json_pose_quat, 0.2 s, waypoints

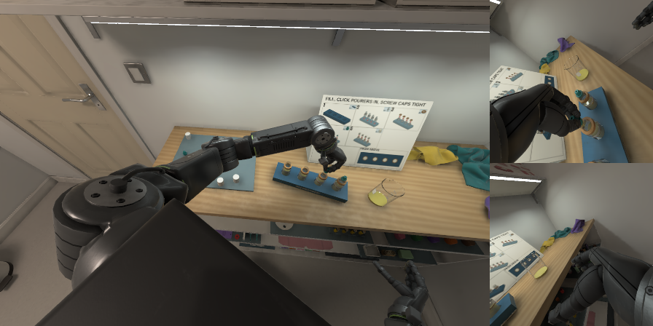R 411 -272 919, 77 54 -34, 57 -82 -1, 81, tips 13 -10 103, 18 89 104, 4 90 105, -11 90 102, -24 88 86. L 581 0 980, 0 0 -100, -61 79 0, 4, tips 13 -31 104, 20 -44 105, 5 -50 106, -8 -35 49, -18 -35 45. Base. Head 36 52. Camera 113 43 1474, 50 36 -79, 59 -81 0
{"right": {"position": [0.411, -0.272, 0.919], "rotation": [0.175, -0.781, -0.243, -0.548], "gripper": 0.081, "thumb": [0.013, -0.010, 0.103], "index": [0.018, 0.089, 0.104], "middle": [0.004, 0.090, 0.105], "ring": [-0.011, 0.090, 0.102], "little": [-0.024, 0.088, 0.086]}, "left": {"position": [0.581, 0.000, 0.980], "rotation": [0.001, 0.322, -0.947, -0.002], "gripper": 0.004, "thumb": [0.013, -0.031, 0.104], "index": [0.020, -0.044, 0.105], "middle": [0.005, -0.050, 0.106], "ring": [-0.008, -0.035, 0.049], "little": [-0.018, -0.035, 0.045]}, "base": [0.000, 0.000, 0.000], "head": [0.626, 0.910]}

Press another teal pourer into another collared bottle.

{"right": {"rotation": [0.174, -0.781, -0.243, -0.548]}, "left": {"position": [0.581, -0.001, 0.978], "rotation": [-0.002, 0.322, -0.947, 0.006], "gripper": 0.000, "thumb": [0.012, -0.038, 0.102], "index": [0.019, -0.042, 0.104], "middle": [0.005, -0.045, 0.104], "little": [-0.017, -0.035, 0.045]}}
